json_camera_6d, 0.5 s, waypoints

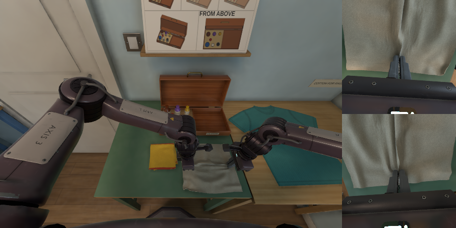R 281 241 612, -14 66 74, 1 -75 66, 3. L 83 239 614, 14 66 74, -2 75 -66, 2. Base. Head 0 48. Camera 1431, 0 -67 -74
{"right": {"position": [0.281, 0.241, 0.612], "rotation": [-0.990, -0.101, -0.096, 0.012, -0.749, 0.663], "gripper": 0.003}, "left": {"position": [0.083, 0.239, 0.614], "rotation": [0.990, -0.082, -0.118, -0.017, 0.748, -0.664], "gripper": 0.002}, "base": [0.000, 0.000, 0.000], "head": [0.000, 0.838]}

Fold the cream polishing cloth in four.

{"right": {"position": [0.284, 0.205, 0.557], "rotation": [-0.990, -0.101, -0.096, 0.012, -0.746, 0.666], "gripper": 0.006}, "left": {"position": [0.084, 0.204, 0.560], "rotation": [0.990, -0.080, -0.114, -0.016, 0.746, -0.665], "gripper": 0.005}, "base": [0.000, 0.000, 0.000], "head": [0.000, 0.838]}
